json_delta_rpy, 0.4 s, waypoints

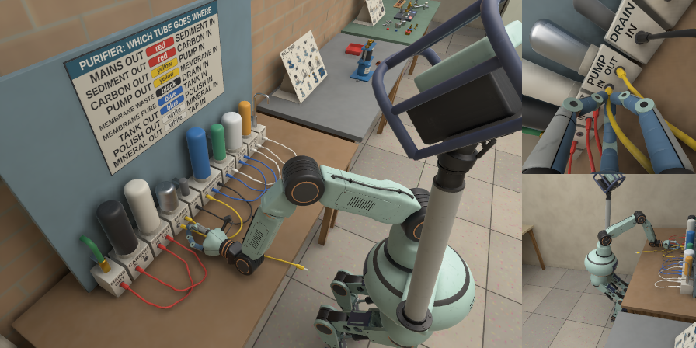R 616 279 848, 100 -3 -9, -9 0 -100, 3, tips 0 -10 148, 8 6 147, -6 6 146. Base. Camera 48 754 1766, 37 -63 -68, -86 -51 0

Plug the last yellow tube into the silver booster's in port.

{"arm": {"position": {"x": 13.5, "y": 2.8, "z": -6.7}, "rotation": {"roll": -0.1, "pitch": 1.6, "yaw": -0.1}, "grip": 0.00, "thumb": {"thumb_x": 0.0, "thumb_y": 6.8, "thumb_z": -3.3}, "index": {"index_x": -3.6, "index_y": -3.6, "index_z": -2.1}, "middle": {"middle_x": 2.1, "middle_y": -3.2, "middle_z": -1.3}}, "base": {"forward": 0.1, "left": 0.0, "turn_left": 0.0}}
